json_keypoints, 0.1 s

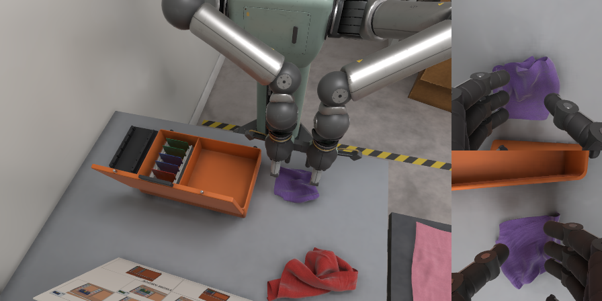R 486 92 104, 1 2 -100, -100 0 -1, 36, tips 0 -28 145, 23 26 147, 0 26 146, -23 26 147. L 486 199 104, 0 0 -100, 100 0 0, 36, tips 0 28 145, 23 -26 147, 0 -26 146, -23 -26 147. Base. Camera 959 146 896, -51 -23 -83, -29 95 -9
{"right": {"points": [485.0, 90.0, 224.0, 513.4, 91.9, 104.1, 457.8, 92.0, 103.9], "thumb": [0.0, -27.8, 145.0], "index": [23.0, 25.9, 146.5], "middle": [0.0, 25.6, 146.3], "ring": [-23.0, 25.7, 146.6]}, "left": {"points": [485.9, 200.0, 223.6, 513.5, 199.4, 103.5, 457.7, 199.6, 103.7], "thumb": [0.0, 27.7, 145.1], "index": [23.0, -25.9, 146.6], "middle": [0.0, -25.9, 146.5], "ring": [-23.0, -25.9, 146.7]}, "base": [0.0, 0.0, 0.000]}

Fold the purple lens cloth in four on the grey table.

{"right": {"points": [485.4, 90.6, 221.4, 513.8, 92.5, 101.5, 458.2, 92.4, 101.2], "thumb": [0.0, -27.5, 144.9], "index": [23.0, 25.5, 146.5], "middle": [0.0, 24.9, 146.2], "ring": [-23.0, 25.0, 146.5]}, "left": {"points": [486.5, 200.0, 221.5, 514.2, 199.4, 101.5, 458.5, 199.6, 101.6], "thumb": [0.0, 27.3, 144.9], "index": [23.0, -25.4, 146.6], "middle": [0.0, -25.4, 146.4], "ring": [-23.0, -25.5, 146.6]}, "base": [0.0, 0.1, 0.000]}
